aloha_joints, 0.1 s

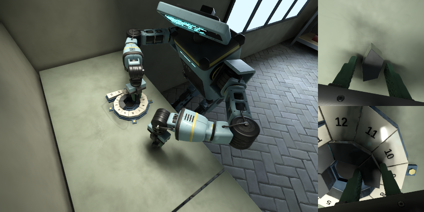R joints 119 13 -94 90 -89 86 -21, 497 -3 50, 0 0 -100, -99 -13 0, 33. L joints 128 57 -107 105 93 -79 67, 501 315 41, 1 -1 -100, -35 94 -1, 51. Torso joints 393. Base. Camera 696 607 768, -33 -54 -78, -90 43 8
[2.234, 0.998, -1.875, 1.829, 1.627, -1.382, 1.168, 0.47, 2.083, 0.220, -1.649, 1.565, -1.550, 1.496, -0.361, 0.30, 0.393, 0.000, 0.000, 0.000]

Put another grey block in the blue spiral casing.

[2.234, 0.998, -1.875, 1.829, 1.627, -1.382, 1.168, 0.10, 2.083, 0.220, -1.649, 1.564, -1.550, 1.496, -0.362, 0.40, 0.393, 0.000, 0.000, 0.000]
